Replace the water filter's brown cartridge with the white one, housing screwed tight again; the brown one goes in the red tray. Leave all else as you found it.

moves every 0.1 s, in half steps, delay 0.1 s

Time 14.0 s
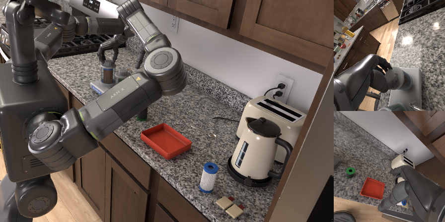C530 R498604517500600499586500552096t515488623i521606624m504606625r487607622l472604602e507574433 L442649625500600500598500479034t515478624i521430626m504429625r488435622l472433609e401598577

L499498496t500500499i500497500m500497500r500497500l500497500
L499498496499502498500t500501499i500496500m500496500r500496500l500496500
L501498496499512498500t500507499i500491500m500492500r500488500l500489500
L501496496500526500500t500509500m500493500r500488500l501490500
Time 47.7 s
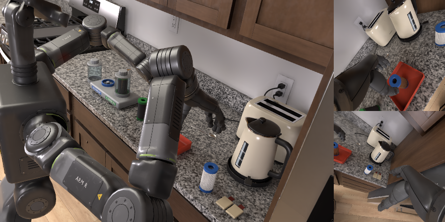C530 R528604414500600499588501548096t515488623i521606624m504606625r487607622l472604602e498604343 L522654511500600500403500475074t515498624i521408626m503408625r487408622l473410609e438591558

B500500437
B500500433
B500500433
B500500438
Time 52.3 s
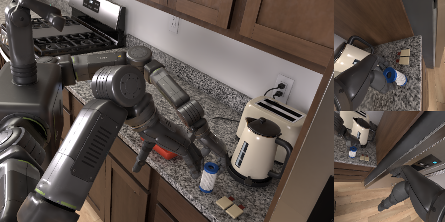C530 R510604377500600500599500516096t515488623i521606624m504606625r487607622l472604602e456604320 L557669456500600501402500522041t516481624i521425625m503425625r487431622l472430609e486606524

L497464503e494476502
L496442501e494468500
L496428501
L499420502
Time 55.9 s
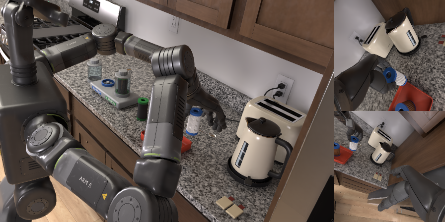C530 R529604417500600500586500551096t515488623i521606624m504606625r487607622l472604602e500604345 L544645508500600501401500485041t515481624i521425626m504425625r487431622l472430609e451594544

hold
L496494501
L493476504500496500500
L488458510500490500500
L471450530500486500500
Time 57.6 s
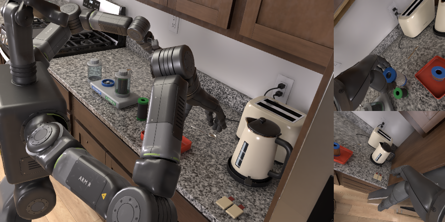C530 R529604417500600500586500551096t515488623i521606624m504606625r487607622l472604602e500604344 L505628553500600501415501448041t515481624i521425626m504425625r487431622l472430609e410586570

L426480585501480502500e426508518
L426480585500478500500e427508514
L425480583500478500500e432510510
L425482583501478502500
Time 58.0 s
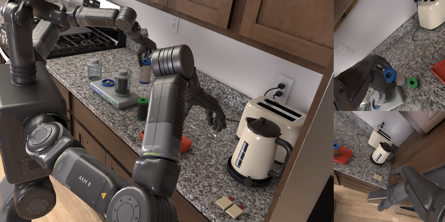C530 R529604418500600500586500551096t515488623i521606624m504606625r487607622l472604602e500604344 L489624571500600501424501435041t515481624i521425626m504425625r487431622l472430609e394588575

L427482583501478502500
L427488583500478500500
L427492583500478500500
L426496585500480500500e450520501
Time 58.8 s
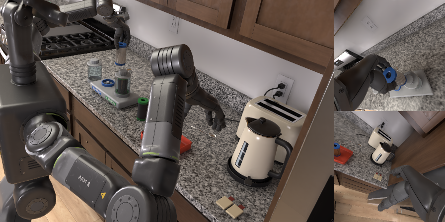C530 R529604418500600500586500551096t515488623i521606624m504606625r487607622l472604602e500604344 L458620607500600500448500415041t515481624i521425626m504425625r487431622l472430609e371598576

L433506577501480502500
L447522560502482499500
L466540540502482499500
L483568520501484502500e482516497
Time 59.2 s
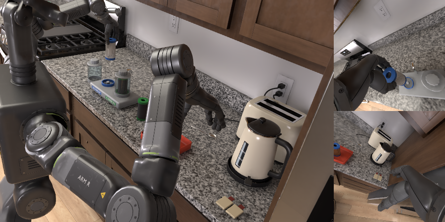C530 R529604418500600500586500551096t515488623i521606624m504606625r487607622l472604602e500604344 L444623622500600500460500408041t515481624i521425626m504425625r487431622l472430609e365603576

L497590505501486502500
L501600498500486500500
L501596498500486500500
L500578500500490500500
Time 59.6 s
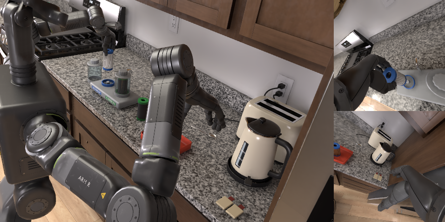C530 R529604418500600500586500551096t515488623i521606624m504606625r487607622l472604602e500605345 L442640625499600500471500404041t515481624i521425626m504425625r487431622l472430609e361607576

L500554500502494499500
L501526498
L501510498
hold
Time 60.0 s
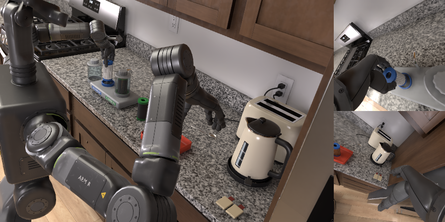C530 R529604418500600500586500551096t515488623i521606624m504606625r487607622l472604602e500605345 L442653625500600501476500403041t515481624i521425626m504425625r487431622l472430609e361610576

hold
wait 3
L503496497
hold
hold
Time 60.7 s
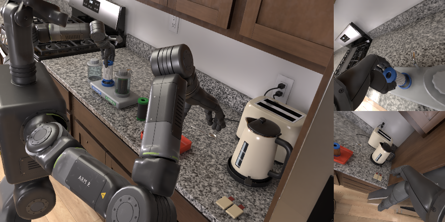C530 R529604418500600500586500551096t515488623i521606624m504606625r487607622l472604602e500605345 L442653625500600501476500403041t515481624i521425626m504425625r487431622l472430609e361610576

hold
L502500499
L504504499
L503506497
L503508497
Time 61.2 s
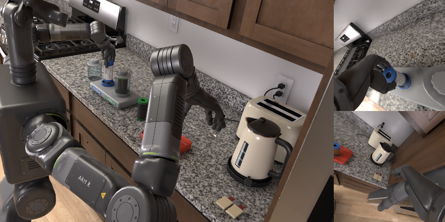C530 R529604418500600500586500551096t515488623i521606624m504606625r487607622l472604602e500605345 L443654624500600501476500403041t515481624i521425626m504425625r487431622l472430609e361610576

L502508499
L502508499
L502508499
L501508498
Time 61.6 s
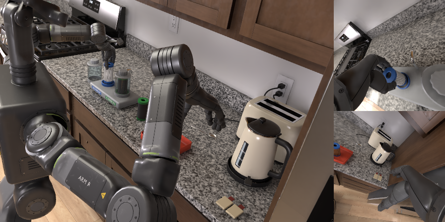C530 R529604418500600500586500551096t515488623i521606624m504606625r487607622l472604602e500605345 L443656624500600501476500403041t515481624i521425626m504425625r487431622l472430609e361611576

L499508498
L500510500
L500510500
L500508500
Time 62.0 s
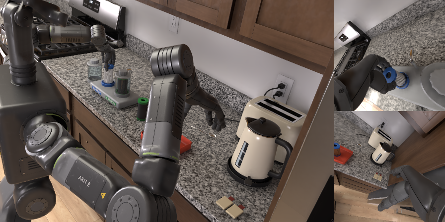C530 R529604418500600500586500551096t515488623i521606624m504606625r487607622l472604602e500605345 L443658624499600500476500403041t515481624i521425626m504425625r487431622l472430609e361611576

L500506500
L502504499
hold
hold
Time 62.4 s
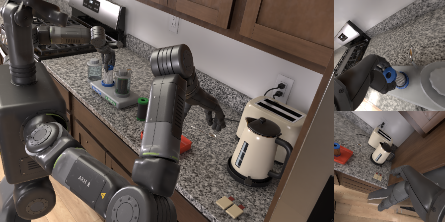C530 R529604418500600500586500551096t515488623i521606624m504606625r487607622l472604602e500605345 L443659624500600501476500403041t515481624i521425626m504425625r487431622l472430609e361611576

hold
Lt501489499i499507499m501505499
Lt501500500i500500501m500501500
Lt500501500i500499500m500499500r500499500l500499500
L500500500t500501500i500498500m500498500r500498500l500498500
Lt500501500i500498500m500497500r500497500l500497500
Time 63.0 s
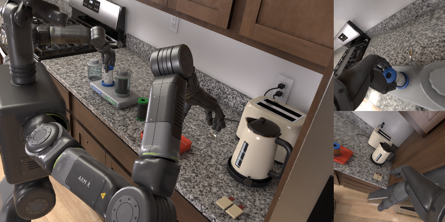C530 R529604418500600500586500551096t515488623i521606624m504606625r487607622l472604602e500605345 L443660624500600501476501403044t515483624i521424626m504424626r487431622l472430609e361611576

L500494500t500502500i500497500m500497500r500496500l500496500
L502478499t500508500i500492500m500492500r500487500l500487500
L500462500500498500500t500512500i500488499m500489500r500482500l501484500
L495450506500494500500
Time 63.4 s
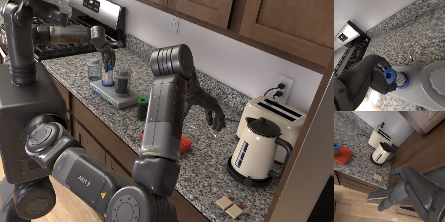C530 R529604418500600500586500551096t515488623i521606624m504606625r487607622l472604602e500605345 L443658624500600501476500403051t515486624i521420626m504420626r487425622l472423609e361611576

L486448515498492501500
L469462535498490501500l500497499
L453478552500490500500e488496495
L440492564500488500500
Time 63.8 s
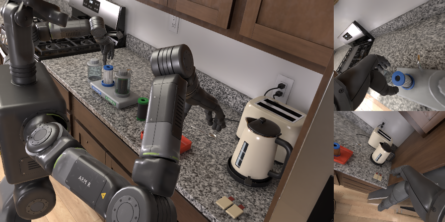C530 R529604418500600500586500551096t515488623i521606624m504606625r487607622l472604602e500605345 L440649628500600500481500402070t515496624i521411625m504411626r487410622l473410609e361610576

L434496570502488499500
L434502570500488500500
L442502564500488500500
L460510546500488500500
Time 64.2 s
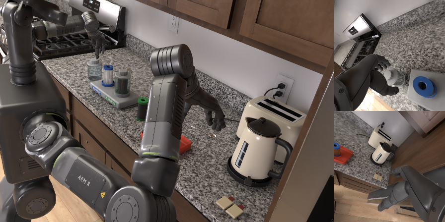C530 R529604418500600500586500551096t515488623i521606624m504606625r487607622l472604602e500604344 L426648642500600500490500401071t515496624i521410625m504411626r487410622l473409608e358611575

L475514528502490501500
L489510512
L497504503
hold
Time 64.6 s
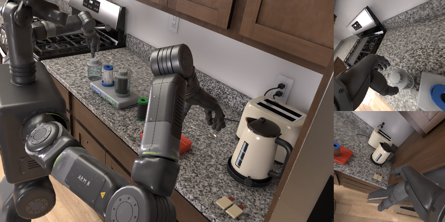C530 R529604418500600500586500551096t515488623i521606624m504606625r487607622l472604602e500604344 L420650650500600500496500400071t515496624i521410625m504411626r487410622l473408608e358612575

hold
hold
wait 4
L501516498t500493500i500507500m500506499r500505500l500508501
L503536497t500488500i500513500m500511499r500511500l500513501
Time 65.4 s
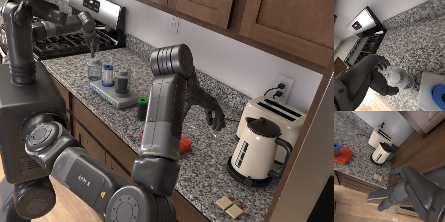C530 R529604418500600500586500551096t515488623i521606624m504606625r487607622l472604602e500604344 L419651650499600500496500400071t515496624i521410625m504411626r487410622l473408608e358612575

L501546498t500487500i500513500m500512500r500512500l500513500
L501540498t500488500i500512500m500512500r500512500l500511500
L500524500t500490500i500512500m500511500r500512500l500511500
Lt500491500i500511500m500512500r500513500l500512500
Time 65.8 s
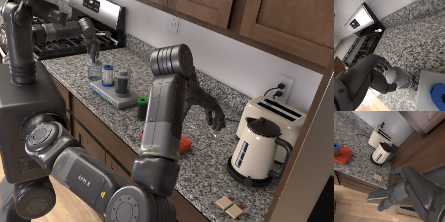C530 R529604418500600500586500551096t515488623i521606624m504606625r487607622l472604602e500604344 L420659649499600500496500400044t515483624i521425625m504424625r487423622l473424609e357613575

Li500497500m500512500r500513500l500511500
L501498498t500493498i500503499m500500499r500503500l500501500
Lt502476493i500511497m501502497l500497500
Lt503464487i499519495m501507496
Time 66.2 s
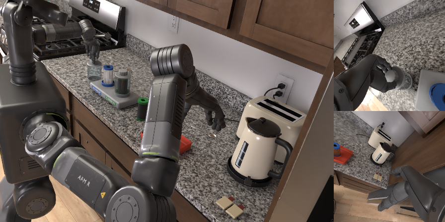C530 R529604418500600500586500551096t515488623i521606624m504606625r487607622l472604602e500604344 L420660650499600500496500400035t516479625i521428625m503431627r487437622l472436609e357613575

Lt502473492i499515496m501508497
Lt502473492i499518496m500511497r500501500l500501500
Li499519495l500502500
Lt503472491
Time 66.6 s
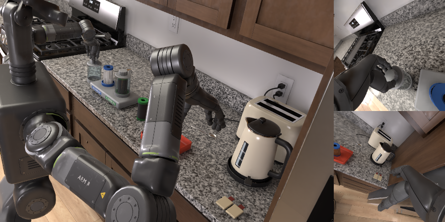C530 R529604418500600500586500551096t515488623i521606624m504606625r487607622l472604602e500604344 L420660649499600500496500400033t515476624i521429625m504428625r487434622l472432609e357613575

hold
L502494499t503470490i499519495m501511497
L502476499t503469489i500520494
L502452499500498500500m501512496
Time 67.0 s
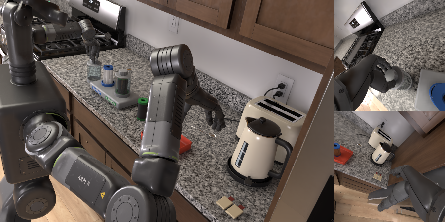C530 R529604418500600500586500551096t515488623i521606624m504606625r487607622l472604602e500604344 L419660649499600500496500400032t515476624i521429625m503429625r487435622l472434609e357613575

L502422499500494500500t503468489i499521494
L501402498500490500500t503466487i498522493m501513495e518472503
L503390497500488500500t504462485i498524493m501514495e525462505
L501388498500488500500t504462484i499524492
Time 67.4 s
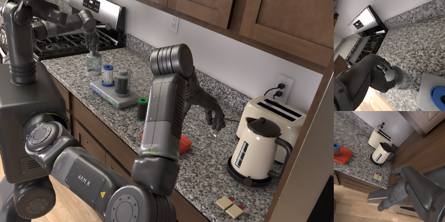C530 R529604418500600499586500551096t515488623i521606624m504606625r487607622l472604602e500604344 L420646650500600500500500400032t515476624i521429625m503429626r487435622l472434609e359610575

L505396496500486500500
L508410491501484502500
L523434474501484502500
L542456454500484500500
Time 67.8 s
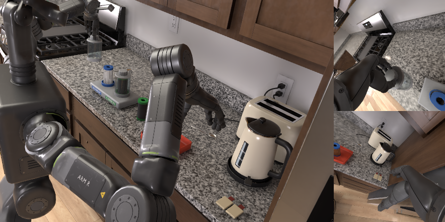C530 R529604418500600499586500551096t515488623i521606624m504606625r487607622l472604602e500604344 L420625649500600500511500401032t515475624i521429626m504429626r487435622l472434609e365602576

L560478436500484500500e527474500
L570492422501484502500e529476500
L572498420500486500500e534478500
L567502425498488501500
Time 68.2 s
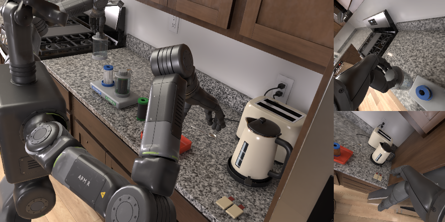C530 R529604418500600499586500551096t515488623i521606624m504606625r487607622l472604602e500604344 L431619637500600500522500403032t515475624i521429626m504429626r487435622l472434609e371597576

L550512445498488501500
L531518465500490500500
L514514483
L503504495
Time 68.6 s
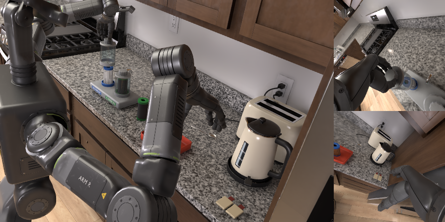C530 R529604418500600500586500551096t515488623i521606624m504606625r487607622l472604602e500604345 L442622625499600500531501405032t515475624i521429626m504429626r487435622l472434609e377595577

hold
hold
hold
L501498498
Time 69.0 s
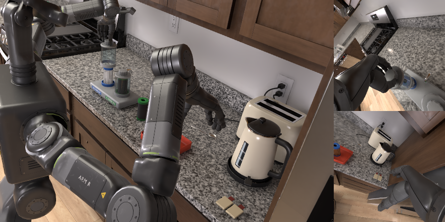C530 R529604418500600500586500551096t515488623i521606624m504606625r487607622l472604602e500604345 L443623624500600500531500405032t515475624i521429626m504429626r487435622l472434609e378595577

hold
L499504498500488500500
L500514500500470500500
L500526500500456500500
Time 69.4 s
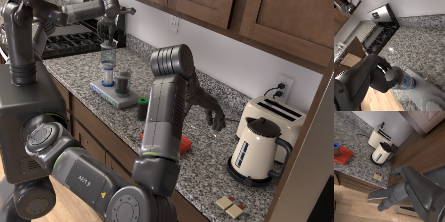C530 R529604418500600500586500551096t515488623i521606624m504606625r487607622l472604602e500604345 L443624624500600500537500407032t515475624i521429626m504429626r487435622l472434609e378595577

L500538500500444500500t504463485i499525492m501515494
L500548500500438500500e551496501
L500556500500434500500e552496499
L498556501500434500500e554500498
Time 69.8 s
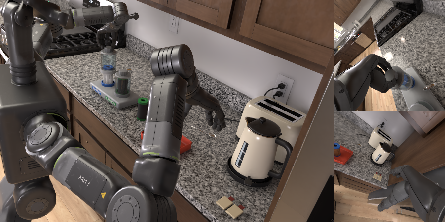C530 R529604418500600500586500551096t515488623i521606624m504606625r487607622l472604602e500604345 L443633624500600500571500429032t515476624i522429626m504429625r487435622l472434609e387595577

L498552501500436500500e558502497
L498538501501440502500e556496491
L498528499500448500500e550492491
L499520498500462500500e538498493
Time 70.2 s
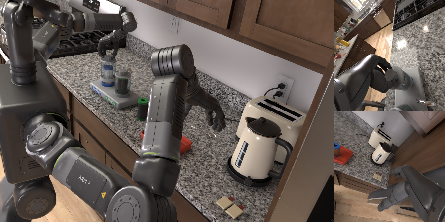C530 R529604418500600499586500551096t515488623i521606624m504606625r487607622l472604602e500604344 L442643624499600500595500468032t515476624i522429626m504429625r487435622l472434609e398595576

L498516499500482500500e518504499
L498514499
L498512501
L498512501
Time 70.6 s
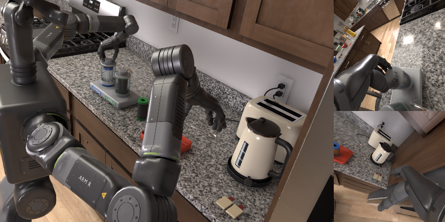C530 R529604418500600500586500551096t515488623i521606624m504606625r487607622l472604602e500604345 L443647624500600500598500480032t515476624i522429626m504429625r487435622l472434609e403595576

hold
hold
hold
hold
L497500503
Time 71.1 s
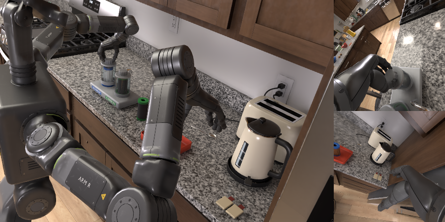C530 R529604417500600500586500551096t515488623i521606624m504606625r487607622l472604602e500604344 L443647624500600500598500480032t515476624i522429625m503429625r487435622l472434609e403596576

L497492503
L495490506
L495492506
L497498503
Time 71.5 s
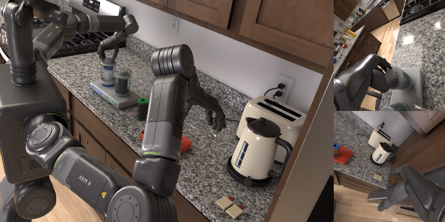C530 R529604418500600499586500551096t515488623i521606624m504606625r487607622l472604602e500604345 L442646625500600499598500480032t515476624i522429626m504429625r487435622l472434609e403595576

L498506499
L498510499
L498510499
L499506498
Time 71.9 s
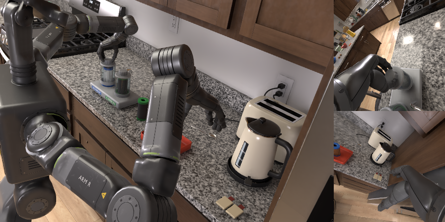C530 R529604418500600500586500551096t515488623i521606624m504606625r487607622l472604602e500604345 L442648625500600500598500480032t515476624i522429626m504429625r487435622l472434609e403596576

L498500501
hold
hold
L500500500500516500500
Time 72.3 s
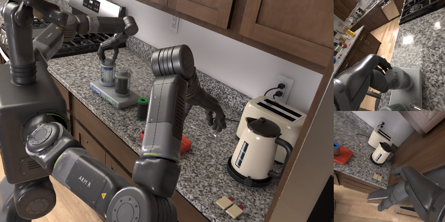C530 R529604417500600500586500551096t515488623i521606624m504606625r487607622l472604602e500604344 L442648625500600500598500480032t515476624i522430625m503430625r487435622l472434609e403596576

L500500500500538500500
L500500500499570498500e437484505
L500500500499598498500
L499502498500612500500
